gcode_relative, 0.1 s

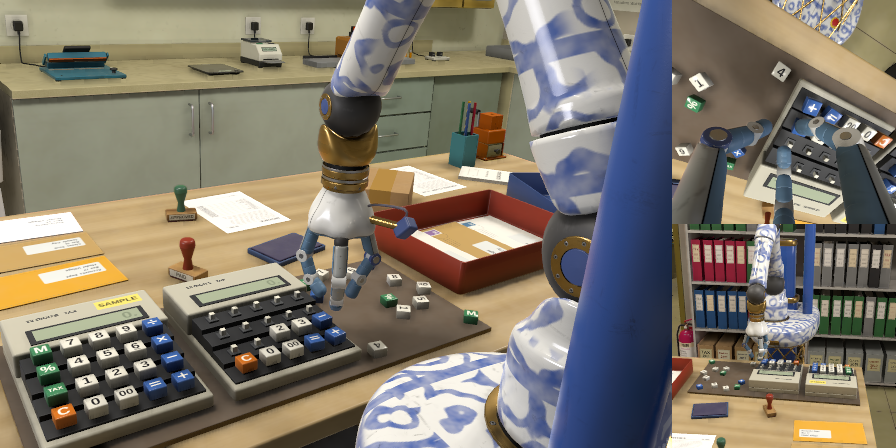R 440 26 83, 0 1 -100, -2 100 1, 31, tips 0 -24 146, 21 11 146, -20 12 146. Base. Camera -241 437 487, 80 -48 -36, -49 -87 6

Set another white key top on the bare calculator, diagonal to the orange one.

G91 G1 X2.4 Y-19.0 Z0.3 A-0.1 B0.2 C-11.1 S31.2
